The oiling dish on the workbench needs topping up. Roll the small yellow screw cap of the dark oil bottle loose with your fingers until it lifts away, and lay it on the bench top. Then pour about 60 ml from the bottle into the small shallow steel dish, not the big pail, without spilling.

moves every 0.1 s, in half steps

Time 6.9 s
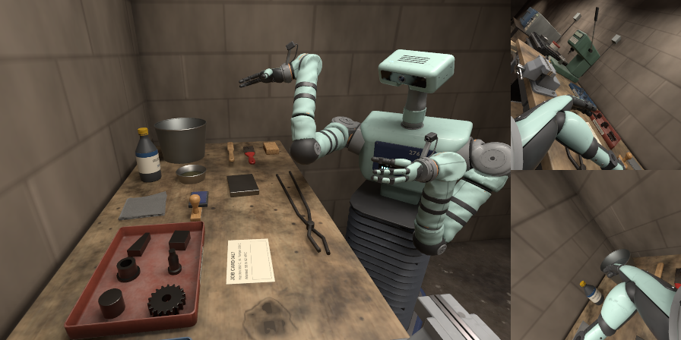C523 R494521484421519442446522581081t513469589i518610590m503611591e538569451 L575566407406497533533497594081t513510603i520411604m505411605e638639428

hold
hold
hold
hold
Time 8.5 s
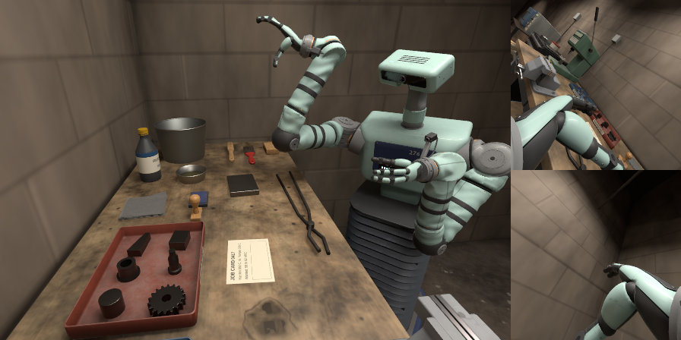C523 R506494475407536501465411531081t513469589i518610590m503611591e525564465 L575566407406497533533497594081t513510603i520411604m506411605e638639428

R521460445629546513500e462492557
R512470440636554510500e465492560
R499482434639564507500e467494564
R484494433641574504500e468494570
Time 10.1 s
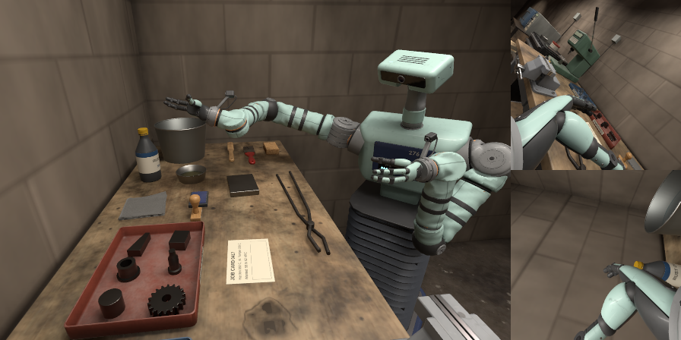C523 R435533463428453449436516575081t513469589i518610590m503611591e513553529 L575566407406497533533497594081t513510603i520411604m506411605e638639428

R413590625560530454500e521494559
R433582623549522457500e521494552
R452574613539516460500e519494543
R468562597531512467500
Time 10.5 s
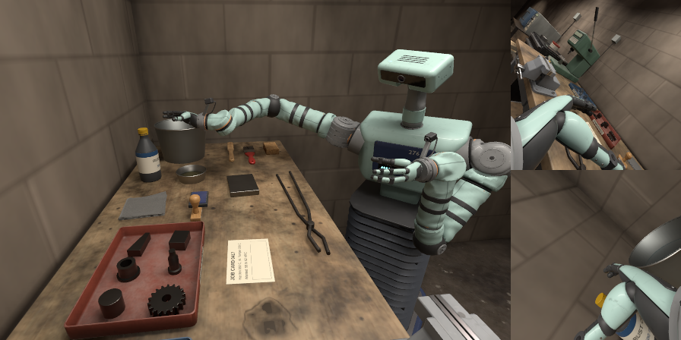C523 R420553489412495452452504588081t513469589i518610590m503611591e518551541 L575566407406497533533498594081t513510603i520411604m506411605e639639428

R479548583523510472500
R486534564517508480500
R495522541510504487500
R500510521506502494500
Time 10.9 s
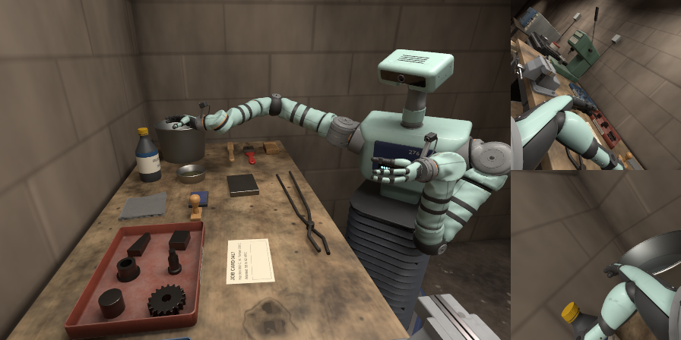C523 R417561501411511456456500590081t513469589i518610590m503611591e521551547 L575566407406497533533497594081t513510603i520411604m506411605e639639428

R502500508
hold
hold
hold
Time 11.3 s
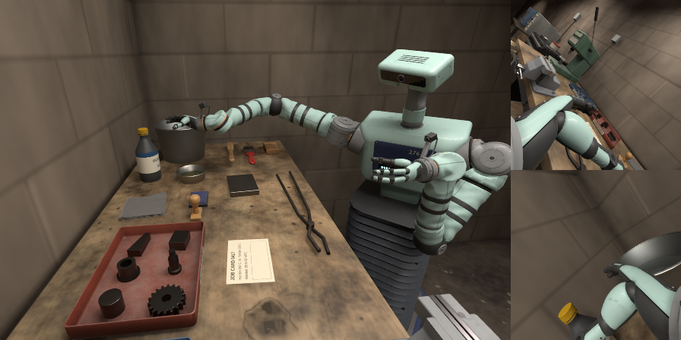C523 R417561501411512457456500590081t513469589i518610590m503611591e521551547 L575566407406497533533497594081t513510603i520411604m506411605e639639428

hold
R504494500
R507492500
R507490500
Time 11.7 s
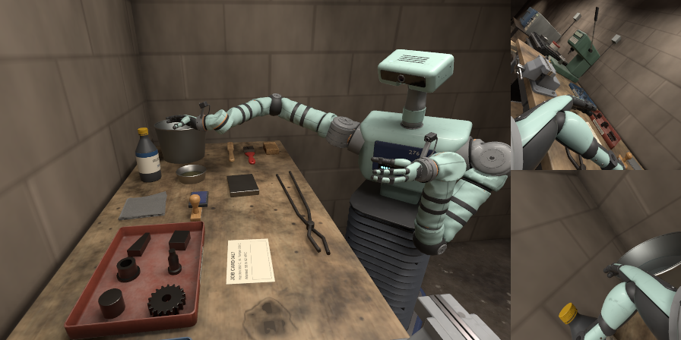C523 R417561501411512457456500590081t513469589i518610590m503611591e521551547 L575566407406497533533497594081t513510603i520411604m506411605e639639428

hold
hold
R498510499t500501501i500498502m500499501
R493524496t500503503i500497502
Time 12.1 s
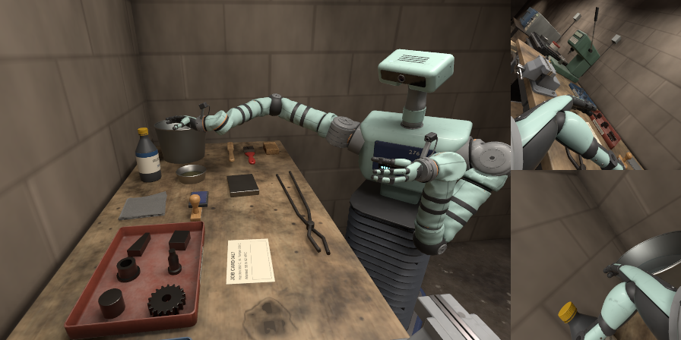C523 R417563501411512457456500590081t513469589i518609591m503610591e521551547 L575566407406497533533497594081t513510603i520411604m506411605e639639428

R489540491t500513509i500490506m500494503
R485556489501500498500t500503503i500498501m500498501
R481562489t500511506i500491505m500495502
R478564487t500495497i500503499m500500501
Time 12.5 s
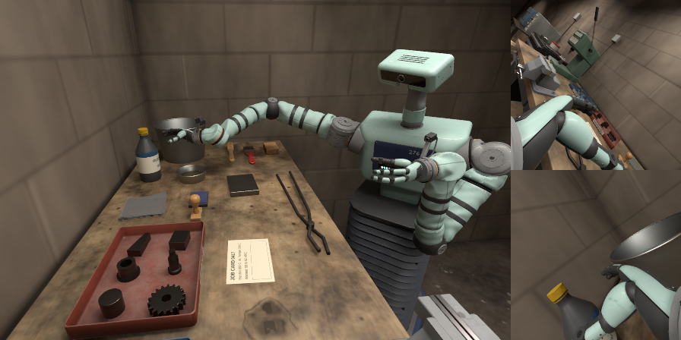C523 R412576498411513457456500590081t513478596i518602595m503606594e517554542 L575566407406497533533497594081t513510603i520411604m506411605e639639428

R471560483498500499500t500503501i500496502m500498501e472520444
R463552480t500494496i500504497m500501500
R457532475t500496498i500503498
R454518475t500497499i500500501m500499502
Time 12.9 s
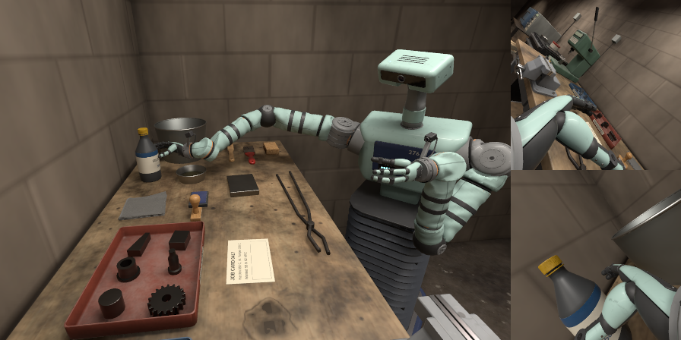C523 R402587494411513456456500590081t513474593i518605593m503606594e512560529 L575566407406497533533497594081t513510603i520411604m506411605e638639428

R461508479t500502502m500496504
R471504486t500504503i500496504
R477500489i500498501m500499500
R481498489t500516507i500489504m500494501
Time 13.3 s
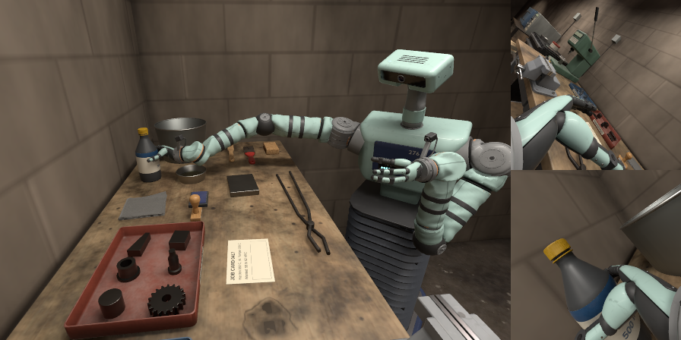C523 R395589490411513457456500590081t513477596i518601597m503603597e509565518 L575566407406497533533497594081t513510603i520411604m506411605e638639428

R491498492t500502501i500498501m500499501
Rt500508503i500492503m500495502
Rt500508503i500491504m500496502
Rt500503502i500494503m500497501
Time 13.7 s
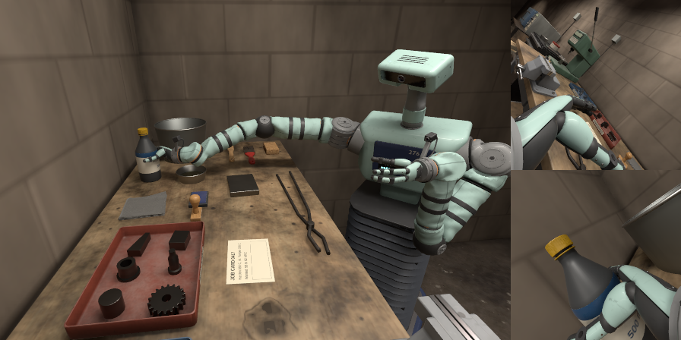C523 R394589490411513457456500590081t513488601i518591601m503597599e509567515 L575566407406497533533497594081t513510603i520411604m506411605e638639428

R504494500t500498499i500499501m500499501
Rt500497499i500500501m500499502
Rt500500499i500498501m500498502
Rt500503501i500496502m500496502
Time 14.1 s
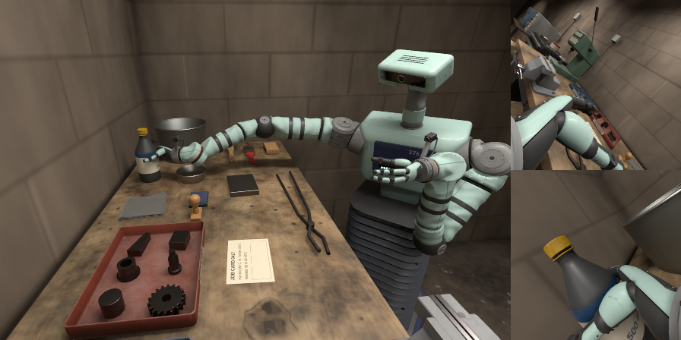C523 R394589490411513457456500590081t513487600i517591602m503596601e509567515 L575566407406497533533497594081t513510603i520411604m506411605e639639428

Rt500506502i500494502m500495502
Rt500506503i500494503
Rt500507502i500494502m500496501
Rt500511503i500491504m500493503
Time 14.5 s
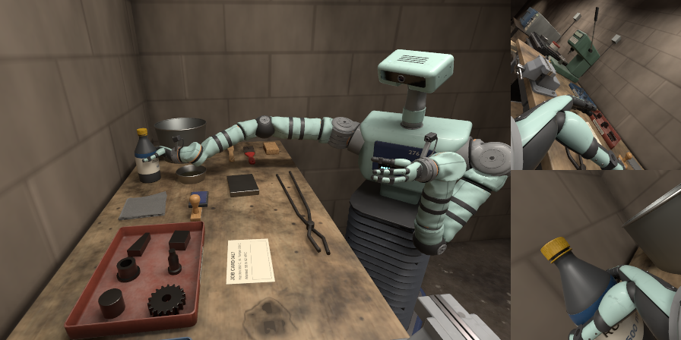C523 R394589490411513457456500590081t513493603i518586604m503591603e509567515 L575566407406497533533497594081t513510603i520411604m506411605e639639428

Rt500511502i500490503m500493503
Rt500511502i500489503
Rt501515503i499484503m500494501
Rt501517504
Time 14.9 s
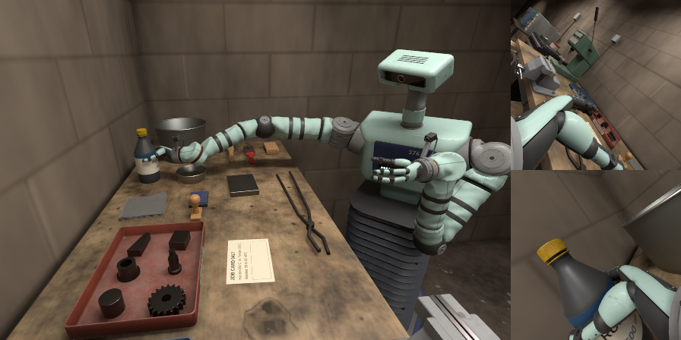C523 R394589490411513457456500590081t512491603i518587605m503583606e509567515 L575566407406497533533497594081t513510603i520411604m506411605e639639428

Rt501519504i499484503
Rt501522504m500498500
Rt502525504m500498500
Rt502527504i499484503
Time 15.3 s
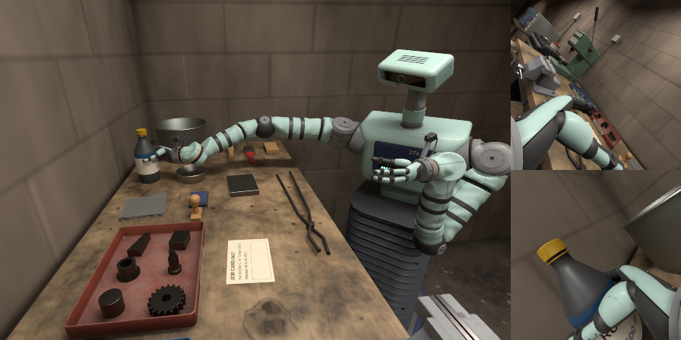C523 R394589489411513457456500590081t512489603i518587605m504580606e509567515 L575566407406497533533497594081t513510603i520411604m506411605e639639428

hold
Rt502528503i499481503m500498500
Rt502529503i499480503
Rt502530503i499479503
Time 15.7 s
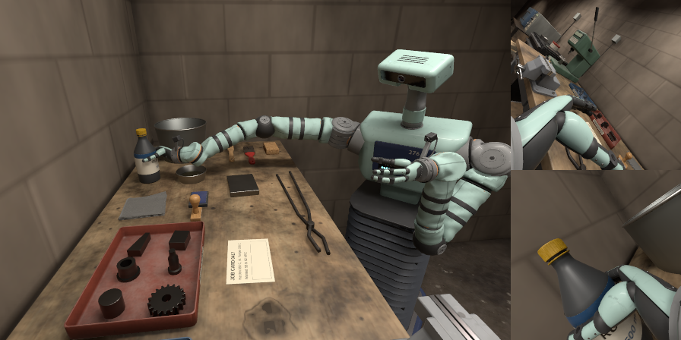C523 R394589489411513457456501590080t513490603i518588605m504579606e509567515 L575566407406497533533497594081t513510603i520411604m506411605e639639428

hold
Rt501532503i499477504m500497501
hold
Rt501534502i499476503m500496500
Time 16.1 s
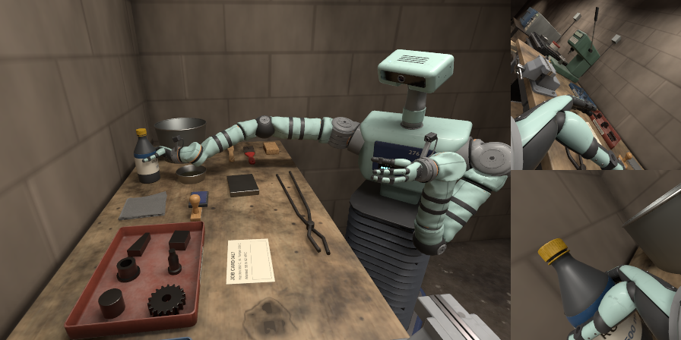C523 R394589489411513457456501590080t513490603i518587605m504579606e509567515 L575566407406497533533497594081t513510603i520411604m506411605e638639428

Rt501536502i499476503
hold
Rt502537502i499473503m500496500
Rt502538501m500495500
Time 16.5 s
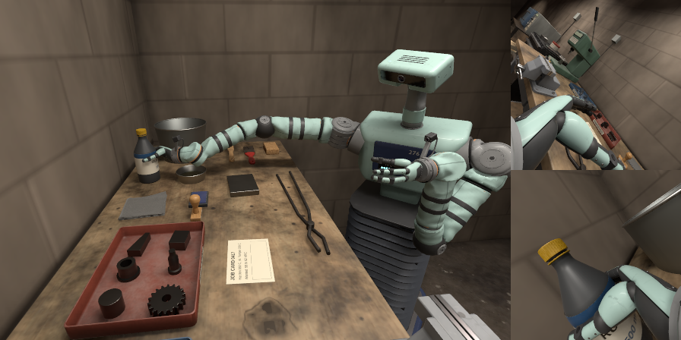C523 R394589489411513457456501590080t513491603i518588605m504578606e509567515 L575566407406497533533497594081t513510603i520411604m506411605e638639428

Rt502540501i499472503
hold
R505494503t502541500i499470503m500494500
Rt502543500i499470503
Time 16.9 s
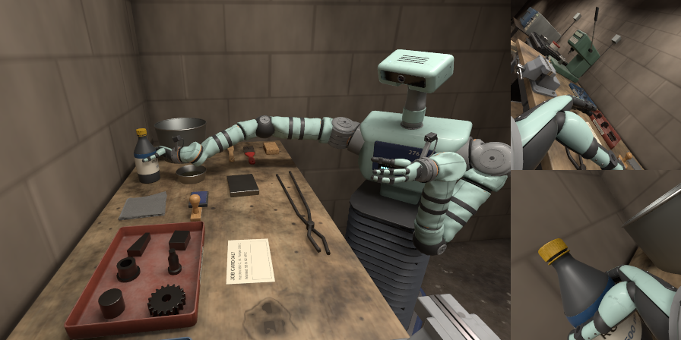C523 R394589490411513457456501590079t513491603i518588605m504578606e509567515 L575566407406497533533497594081t513510603i520411604m506411605e638639428

Rt502544500i499469503m500493500
Rt502544499i499468502
Rt502546499i499467503
Rt501530502i499480503m500495500
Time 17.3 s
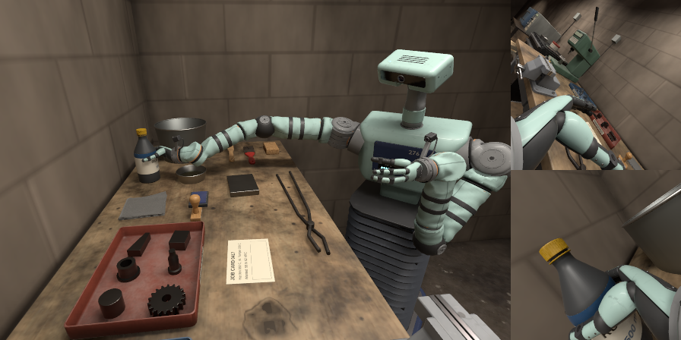C523 R394589490411513457456501590076t513493604i517584606m503579606e509567515 L575566407406497533533497594081t513510603i520411604m506411605e638639428

Rt500505501i500499501m500498500
Rt500497500i500504499m500499500
Rt500496499i500503499m500501500
Rt500498500i500501500m500501500
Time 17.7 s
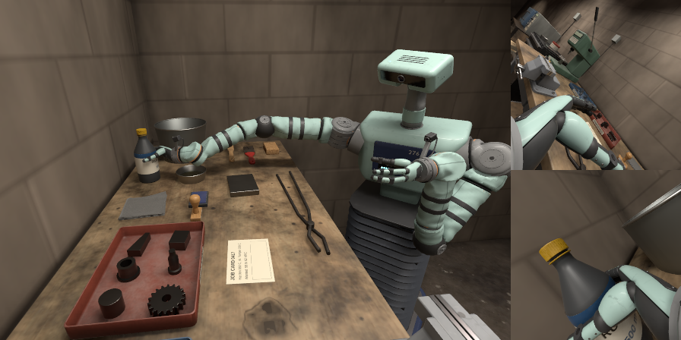C523 R394589490411513457456500590081t512487602i517591603m503580606e509567515 L575566407406497533533497594081t513510603i520411604m506411605e638639428

Rt501500500i500501500m500502500
Rt501497499i501505497m500509499
Rt501492495i501511492m500516495
Rt499490494i501515488m500516494
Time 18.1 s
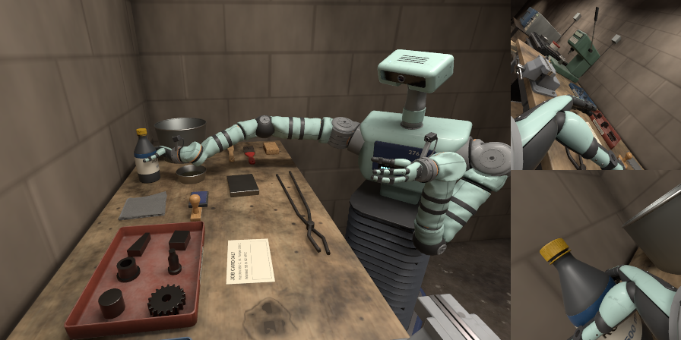C523 R394589490411513457456500590081t513481600i518598600m503592604e509567515 L575566407406497533533497594081t513510603i520411604m506411605e639639428

Rt500494496i500510491
Rt500499499i500502498m500505497
Rt500502501i500496504
Ri500494505
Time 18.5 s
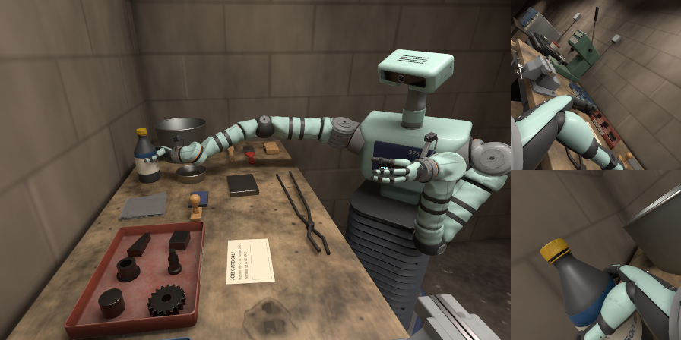C523 R394589490411513457456500590081t513479598i518602596m503599600e509567515 L575566407406497533533497594081t513510603i520411604m506411605e639639428

Ri500496503
R505496499
R502496497
R500494493t500502501i500498502m500498501
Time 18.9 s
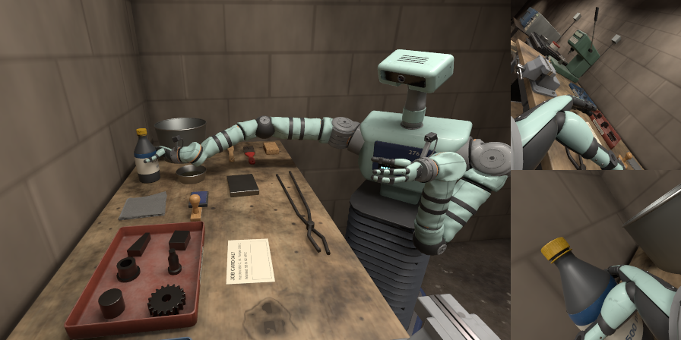C523 R394589489411513457456500590081t512479598i518599598m503599600e509567515 L575566407406497533533497594081t513510603i520411604m506411605e639639428

R498494492t500505502i500496502m500497501
R500494493501500503500t500499499i500499500m500499500
Rt500503501i500497501m500499500
Rt500504501i500496502m500499500
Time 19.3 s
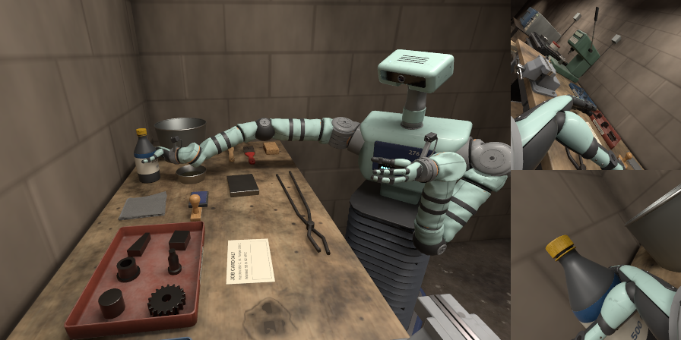C523 R393588488411512457456500590081t512482599i518596600m503597600e509569512 L575566407406497533533497594081t513510603i520411604m506411605e638639428

Rm500498501
hold
Rt500501501i500498501
Rt500501501i500498501m500499501
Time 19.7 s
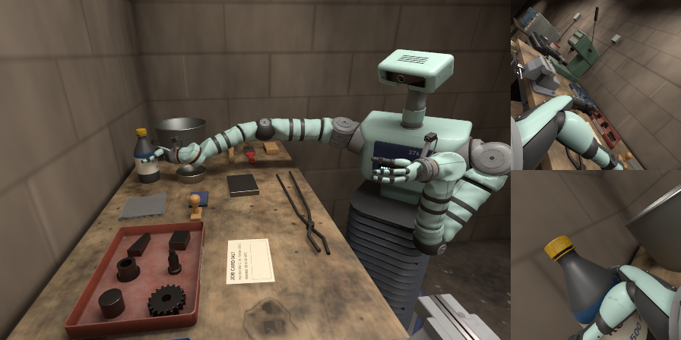C523 R393588488411512457456500590081t512486600i518593602m503596601e509569512 L575566407406497533533497594081t513510603i520411604m506411605e638639428

Rt500502501i500498501m500499501
Ri500497501m500498501
Rt501502501i500497501m500498501
Rm500498501
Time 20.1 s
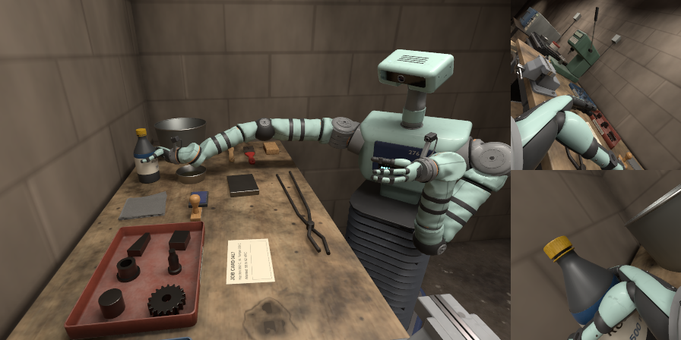C523 R393588488411512457456500590081t513488601i518590602m503594602e509569512 L575566407406497533533497594081t513510603i520411604m506411605e639639428

Rt500502501i500498501
hold
Ri500498501m500499500
Rt500501500i500498501m500498501
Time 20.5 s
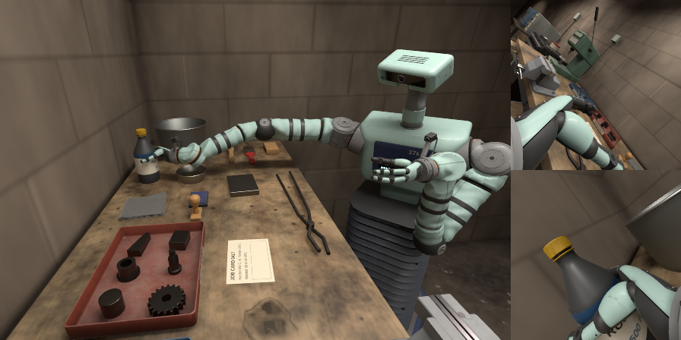C523 R393589488411512457456500590081t512490602i518589603m503592603e509569512 L575566407406497533533497594081t513510603i520411604m506411605e639639428

hold
Rt501501500i500498501
hold
hold
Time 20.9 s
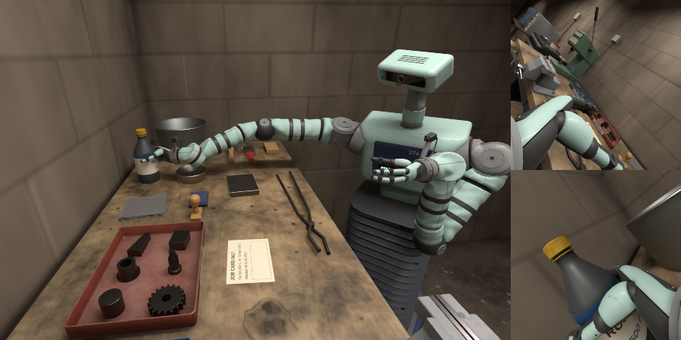C523 R393589488411512457456500590081t513490602i518589604m503591604e509569512 L575566407406497533533497594081t513510603i520411604m506411605e639639428

hold
Rt500501501
hold
hold
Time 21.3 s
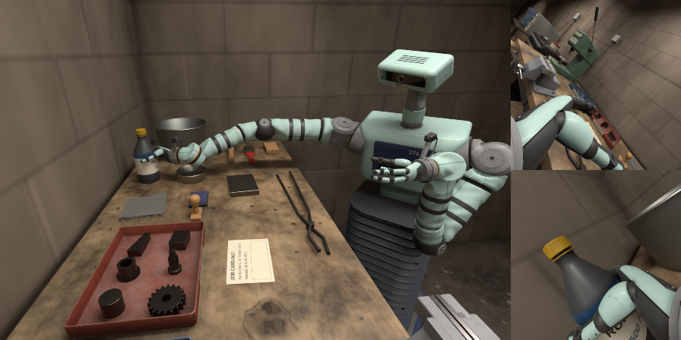C523 R393589488411512457456500590081t513490602i518589603m503591604e509569512 L575566407406497533533497594081t513510603i520411604m506411605e638639428

Ri500498501m500499500
Rt500503501m500499501
Ri500497502
hold
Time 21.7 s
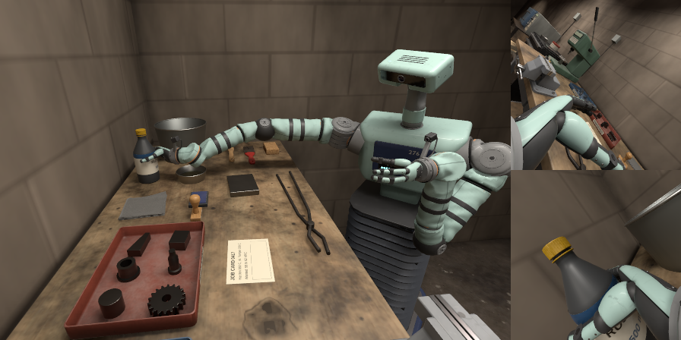C523 R393588488411512457456500590081t513490603i518591603m503590605e509569512 L575566407406497533533497594081t513510603i520411604m506411605e639639428

hold
hold
Rt500502501i499492503
hold
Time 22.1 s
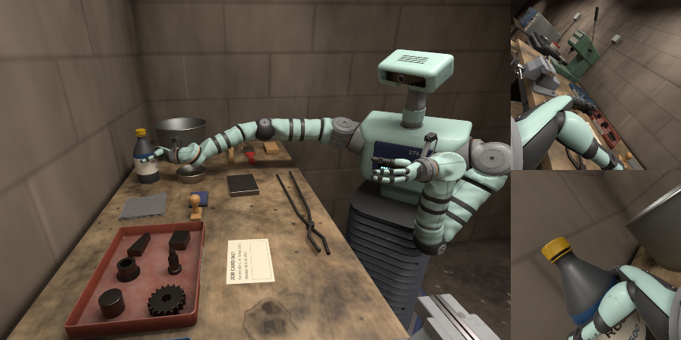C523 R393588488411512457456500590081t513488602i518592603m503590605e509569512 L575566407406497533533497594081t513510603i520411604m506411605e639639428

hold
Ri500494502
hold
hold
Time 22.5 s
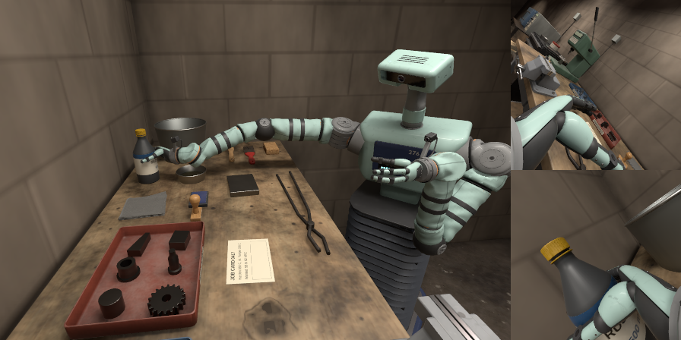C523 R393588488411512457456500590081t513486602i518592603m503590605e509569512 L575566407406497533533497594081t513510603i520411604m506411605e639639428

hold
hold
Rt501507502
hold
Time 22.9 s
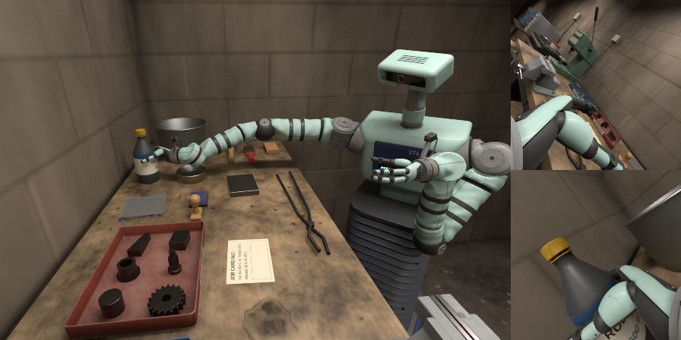C523 R393588488411512457456500590081t513486602i518592603m503590605e509569512 L575566407406497533533497594081t513510603i520411604m506411605e639639428

hold
hold
hold
hold
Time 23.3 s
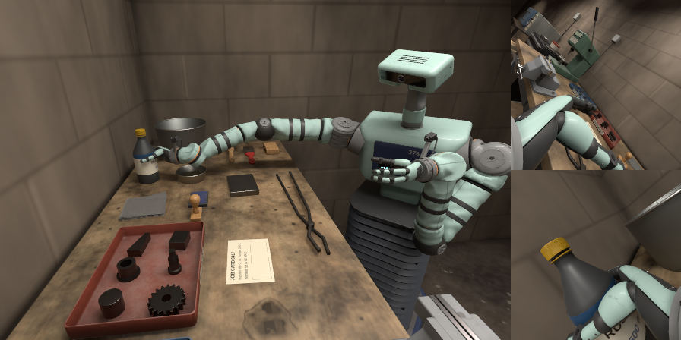C523 R393589488411512457456500590081t513488602i518592603m503590605e509569512 L575566407406497533533497594081t513510603i520411604m506411605e639639428

hold
hold
hold
hold
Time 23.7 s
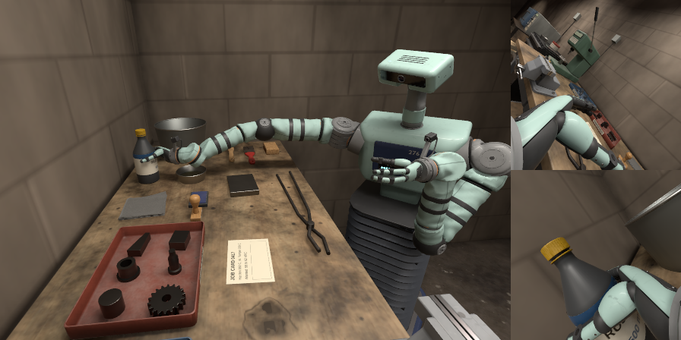C523 R393589488411512457456500590081t513488602i518592603m503590605e509569512 L575566407406497533533497594081t513510603i520411604m506411605e638639428

hold
hold
Rt500502501i500497501
Rt500499500i500501500
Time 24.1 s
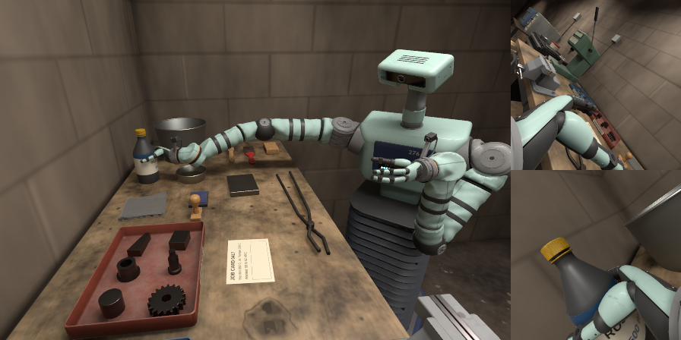C523 R393588488411512457456500590081t513486602i518592603m503590605e509569512 L575566407406497533533497594081t513510603i520411604m506411605e638639428

Rt500500499m500501499
Rt500501500i500502499m500502499
Rt500500499i500502498m500503498
Rt500498499i500503498m500504498
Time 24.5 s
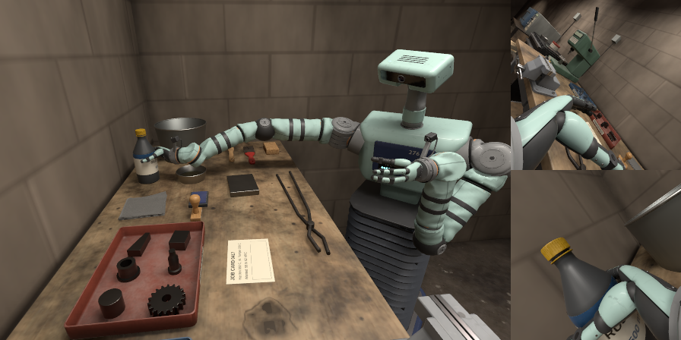C523 R393588488411512457456500590081t513485601i518594602m503592603e509569512 L575566407406497533533497594081t513510603i520411604m506411605e639639428

Rt500492495i500512492m500509495
Rt504490494i500512491
Rt499492494i500511491
Rt497495495i500500498
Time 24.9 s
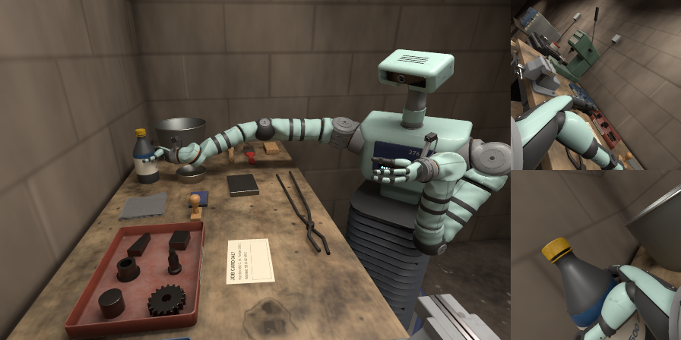C523 R393588488411512457456500590081t515475595i518605594m503600599e509569512 L575566407406497533533497594081t513510603i520411604m506411605e639639428

Ri500497501
Rt497500498i500496503
Rt498501500
Rt499502501
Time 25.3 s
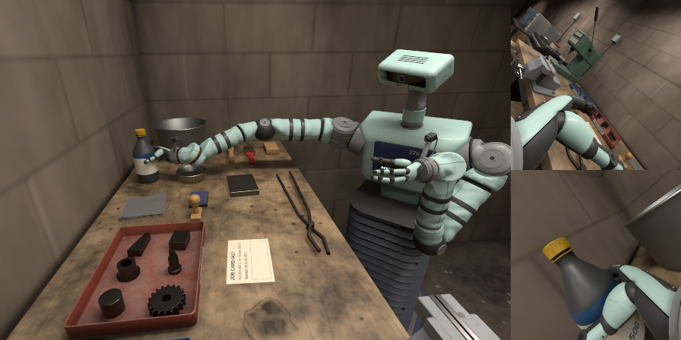C523 R393588488411512457456500590081t511474592i518601597m503601599e509569512 L575566407406497533533497594081t513510603i520411604m506411605e638639428

hold
hold
hold
Rt500499499
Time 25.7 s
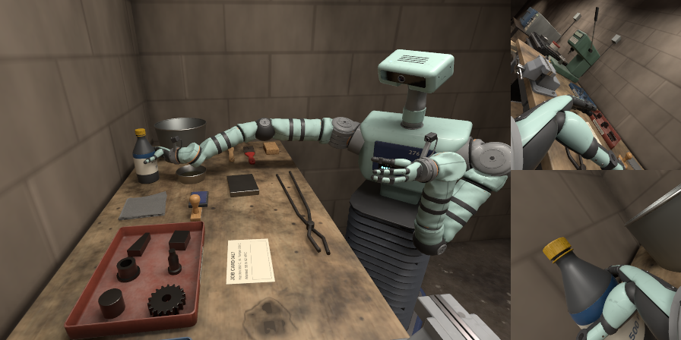C523 R393588488411512457456500590081t511475593i518601597m503601599e509569512 L575566407406497533533497594081t513510603i520411604m506411605e638639428

hold
Rt500498499
Rt500498499
Rt501497498
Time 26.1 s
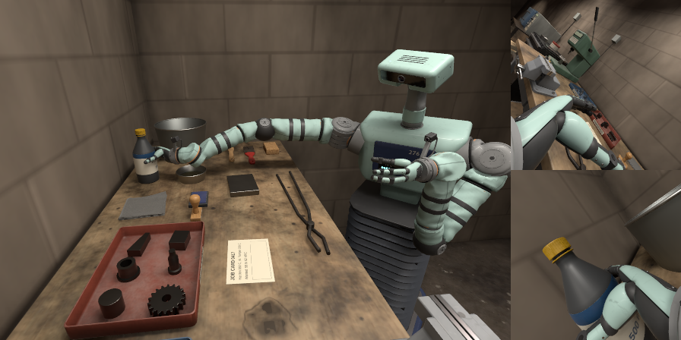C523 R393588488411512457456500590081t511473592i518601597m503601599e509569512 L575566407406497533533497594081t513510603i520411604m506411605e638639428

Rt501500501
Rt501503504
Rt501506505
Rt501505504
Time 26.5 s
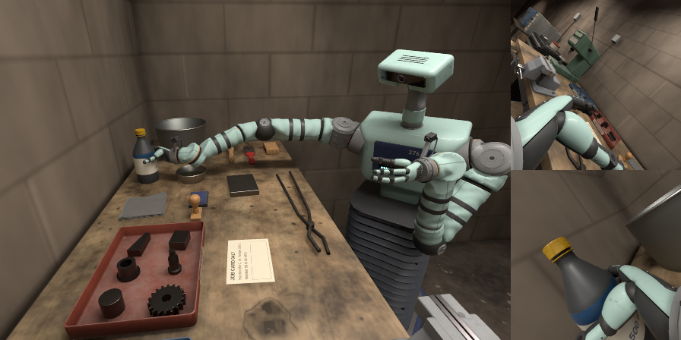C523 R393589488411512457456500590081t512475595i518601597m503601599e509569512 L575566407406497533533497594081t513510603i520411604m506411605e638639428

hold
hold
hold
R506494497
